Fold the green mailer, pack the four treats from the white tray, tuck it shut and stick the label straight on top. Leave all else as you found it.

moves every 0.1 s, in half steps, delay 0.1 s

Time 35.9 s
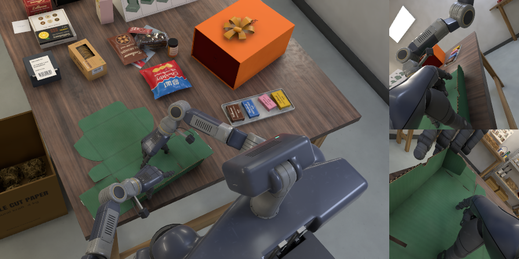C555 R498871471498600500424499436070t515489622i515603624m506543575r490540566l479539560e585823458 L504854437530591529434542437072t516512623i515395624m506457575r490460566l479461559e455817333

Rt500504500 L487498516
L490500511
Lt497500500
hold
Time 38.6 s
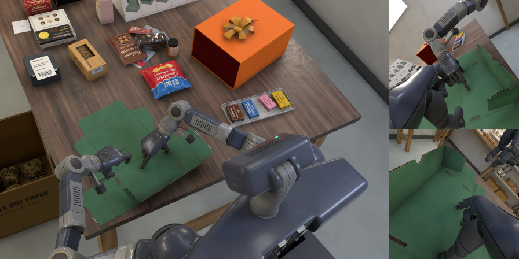C555 R498871471498600500424498435070t515488622i515603624m506543575r490540566l479539560e585823458 L465846446520596517429526435032t516485611i516420613m506456574r490460566l479461559e446802348

L414536529490502513500t501478493i503523491m500500497r500500497l500500497e501480561
R505534497 L421544528490502513500t500502500i499498499m500500501r500500501l500500501e506484566
L436560522493500509500t500507499i499493499e512496563
L459578514t500513500i498486500r500500502l500500502
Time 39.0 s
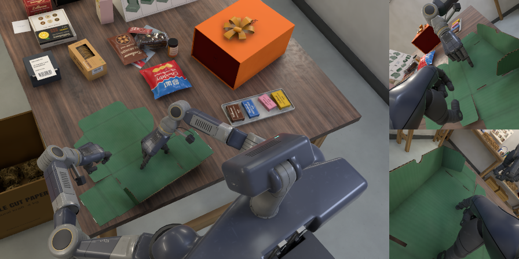C555 R498871471498600500424498435070t515489622i516603624m506543575r490540566l479539560e585823458 L449854451514598511426517435016t516475608i517431609m506457573r490460565l479461558e446799358

Ri499488503 L481574503497500504500t500506499
L494542499
hold
hold
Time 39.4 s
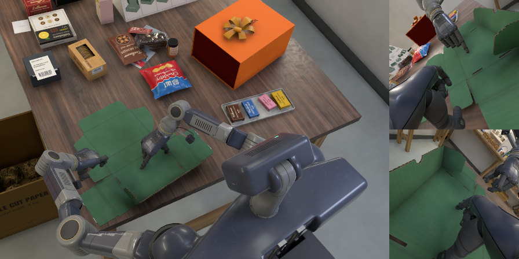C555 R498871471498600500424499435070t515489622i515603624m506543575r490540566l479539560e585823458 L446866452512599510426515435030t516484607i516422608m506456574r490460566l478461560e450802366

hold
L498502502
hold
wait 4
L498524500
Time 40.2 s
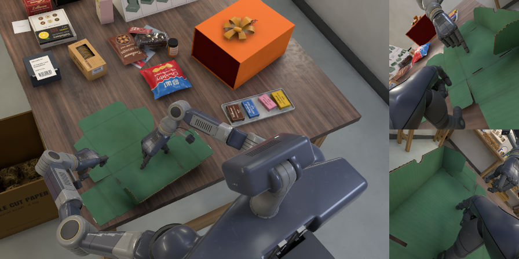C555 R498871471498600500424499435070t515489622i515603624m506543575r490540566l479539560e585823458 L445866452511599510426515435030t516484607i516422608m506456574r490460566l478461560e450802366

L498544500
Ri500488503 L500546500
L502532502
L512516512
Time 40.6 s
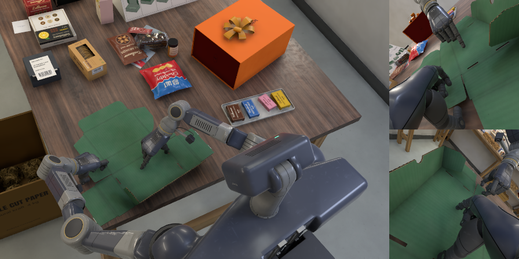C555 R498871471498600500424499435070t515489622i515603625m506543575r490540566l479539560e585823458 L446874452512599509426515435030t516484607i516422608m506456574r490460566l478461560e453805369

L523504522
Ri500489502 L520506517
L511504510
L505500505500500500500
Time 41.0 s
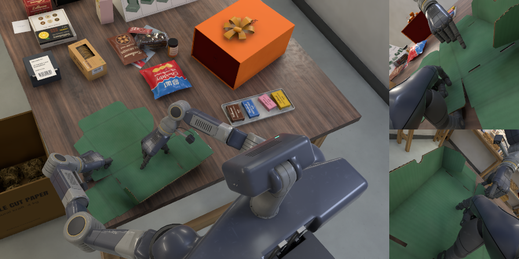C555 R498871471498600500424499435070t515489622i515604624m506543575r490540566l479539560e585823458 L449874454511599509426515434030t516484607i516422608m506456574r490460566l478461560e453806371

L505494505498500502500e494490497
Ri500488503 L505486507495500505500e490484496
L507478509495500505500e490482498
L511476510495500503500t501499500
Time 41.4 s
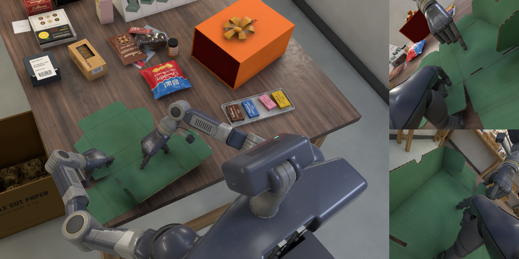C555 R498871471498600500424499435070t515489622i515604624m506543575r490540566l479539560e585823458 L451871456508599507425511434030t516484607i516422608m506456574r490460566l478461560e452803370

L512474512497500504500
Ri500488503 L514476514502500498500
L518476515507500493500
L525474520510500489500
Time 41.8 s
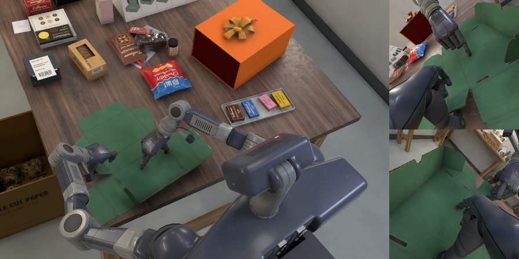C555 R498871471498600500424499435070t515489622i515604624m506543575r490540566l479539560e585823458 L454866459509599508426512434030t517484607i516422608m506456574r490460566l478461560e451802370

L530474525510500487500
L541482533510500487500t499500500
L547492538510500487500
L545504537510500487500t499500499e517512521
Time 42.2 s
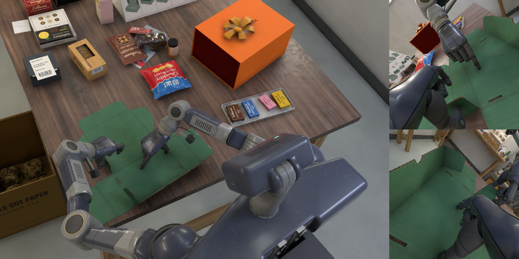C555 R498871471498600500424499435070t515489622i515604624m506543575r490540566l479539560e585823458 L463862465518597516427524436030t516484607i516422608m506456574r490460566l478461560e453804372

L537516532510500489500t500500499
L530528527509500491500
L527534522507500491500
L518534515507500491500
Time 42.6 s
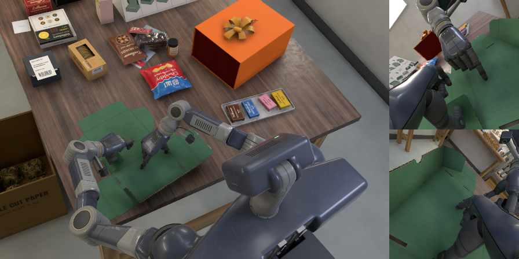C555 R498871471498600500424499435070t515489622i515604624m506543575r490540566l479539560e585823458 L471866472526594522429534438030t516484607i516422608m506456574r490460566l478461560e458808377

L511530510
L505522505503498496500
hold
L494476487500500502500t500501500
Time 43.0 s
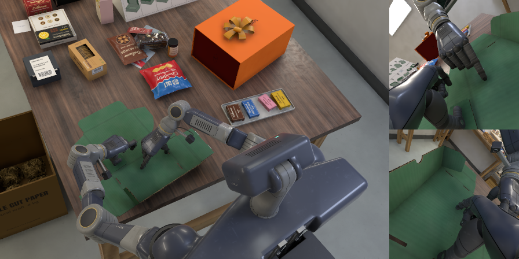C555 R498871471498600500424499435070t515489622i515604624m506543575r490540566l479539560e585823458 L472870473528593525431537438029t516483606i516422608m506456574r490460566l478461560e461810379

L486438472495502505500
L485420455493500507500e447468435
L493426440491500509500e449462427
L501442427488500512500e455462424
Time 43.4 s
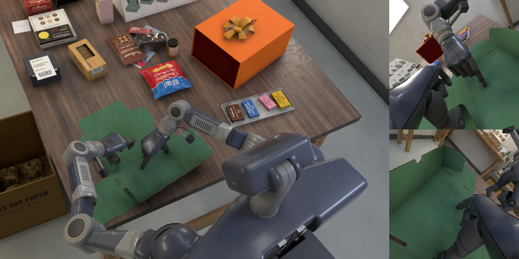C555 R498871471498600500424499435070t515489622i515604624m506543575r490540566l479539560e585823458 L470855464523595520429530437030t516484607i516422608m506456574r490460566l478461560e451805365

L508458424485500516500
L508478451
L503494482
L500502500498502500500
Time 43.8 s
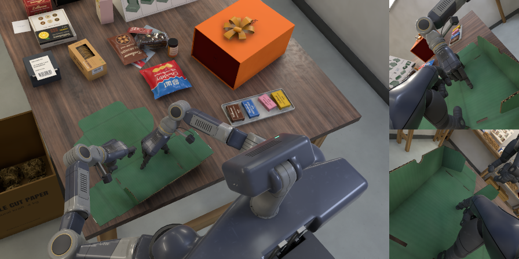C555 R498871471498600500424499435070t515489622i515604624m506543575r490540566l479539560e585823458 L471849452515598514427521435030t516484607i516422608m506456574r490460566l478461560e446800355

hold
hold
hold
hold
hold
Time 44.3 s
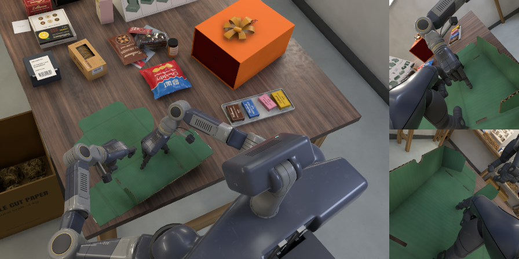C555 R498871471498600500424499435070t515489622i515604624m506543575r490540566l479539560e585823458 L471850453515598514426520435030t516484607i516422608m506456574r490460566l478461560e446800356

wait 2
R502492500503502496500t499510503i500485503 Lt499504505i499496506
R503452507498504500500t500509503i500483499 L502502500499500504500t499508512i499489517
R507428531495506503500t500507502i500488496 L524506504501498522500t500516516i500481516
R522430554495506507500t500501500i499494489 L550512504504498541500t500523511i501479508
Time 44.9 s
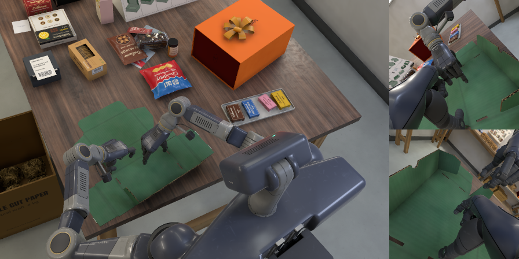C555 R498863474497600498422497437052t515497625i515586624m506543575r490540566l479539560e586821460 L472851454509599513426515435046t515493619i514408624m506456574r490460566l478461560e445799355

R537456573494506509500i500492487 L556530503504500539500t501519504e491466517
R543478586494504509500t500517501i501488500m500500498r500500498l500500498 L546554503504500529500t500510500i500494499
R540492593495504507500t500503500i500502499m500500499r500500499l500500499 L524580504501500516500t500504499
R534500590493504507500t501504498i501500493m500500501r500500501 L508594501e519542511
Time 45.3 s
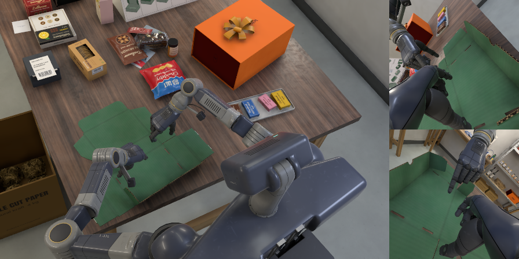C555 R506856492490599494421489440039t515507625i515577618m506544573r490540565l479539559e587816465 L481862455487598515424500435071t516511623i515395624m506456574r490460566l478461560e445796359

R527528571495504505500t501503492i500503493m500500501r500500501 L499584496
R521552546497502504500t501512483i501499493 L499562496
R513542520t501519489i500493499m500500499r500500499 L501536494
Rt501522497i503482492m500500497r500500497l500500498 Lt501497501
